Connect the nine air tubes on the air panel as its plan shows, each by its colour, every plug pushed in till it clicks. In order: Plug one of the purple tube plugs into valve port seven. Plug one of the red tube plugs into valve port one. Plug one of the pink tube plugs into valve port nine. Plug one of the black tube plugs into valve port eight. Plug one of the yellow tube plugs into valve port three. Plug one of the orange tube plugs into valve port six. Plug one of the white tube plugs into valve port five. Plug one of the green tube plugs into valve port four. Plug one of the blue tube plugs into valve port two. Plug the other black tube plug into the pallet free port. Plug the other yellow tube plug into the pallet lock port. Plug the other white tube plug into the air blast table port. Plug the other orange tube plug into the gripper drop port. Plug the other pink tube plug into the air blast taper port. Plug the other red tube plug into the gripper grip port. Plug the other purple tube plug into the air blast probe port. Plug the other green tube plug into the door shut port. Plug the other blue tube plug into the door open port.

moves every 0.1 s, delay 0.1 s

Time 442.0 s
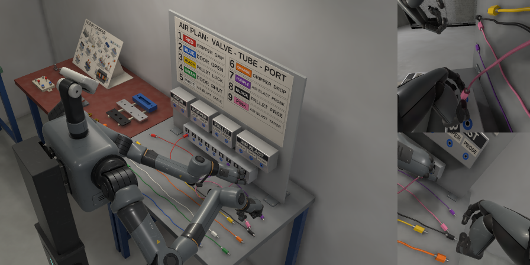C540 R548845534499600500583501556009t518528607i526564609m506544575r487540567e472801450 L546851598563553557426518565006t515470606i525441607m506455563r486457557e414814606

L490500493t501499501i500497501m500501506r500501505
L494500496t501499502i500497502m500502507r500503507
Lt501500501m500501507r500502507
Lm500500506
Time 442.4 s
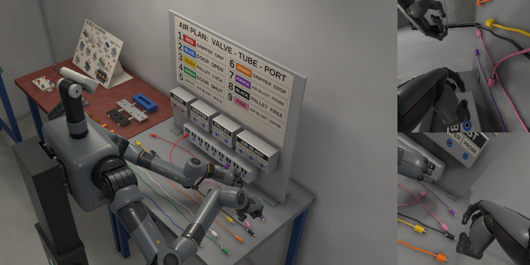C540 R548845534499600500583501555009t518528607i526564609m506544575r487540567e472801450 L542852595563553557426518565007t516471607i525437608m506456568r487459562e411816607

Li500499500r500500503
hold
hold
L500499501
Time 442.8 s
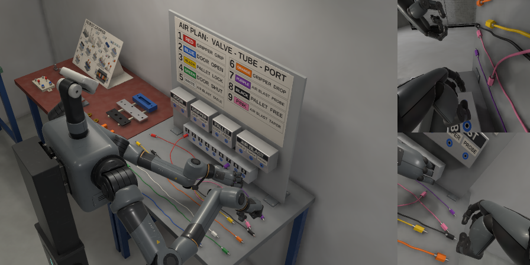C540 R548845534499600500583501555009t518528607i526564609m506544575r487540567e472801450 L542852595563553557426518565008t517471607i526436609m506456574r487460566e411816607

hold
hold
hold
Lt500495500i499505500
L500500500
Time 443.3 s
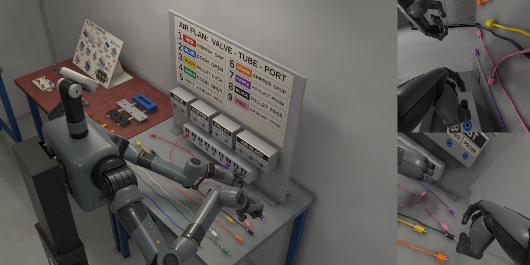C540 R548845534499600500583501555009t518528607i526564609m506544575r487540567e472801450 L542852595563553557426518565008t517471607i526436609m506456574r487460567e411816607

Li499505500
Li499504500
hold
Lt500498500
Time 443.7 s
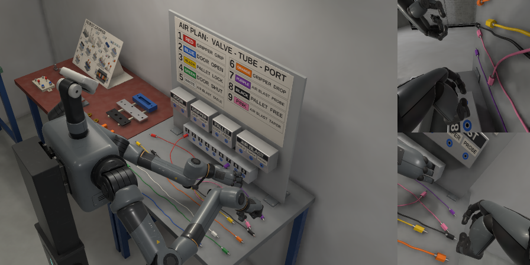C540 R548845534499600500583501555009t518528607i526564609m506544575r487540567e472801450 L542852595563553557426518565000t517466607i525442609m506456574r487460567e411816607

Lt500501500i500501500
Lt501495498i500506497m500500499r500500498
Lt501500500i500501500m500500501r500499500
Lt501495498i500504498m500500499r500500499
Lt499500501i500497501m500500501r500500501
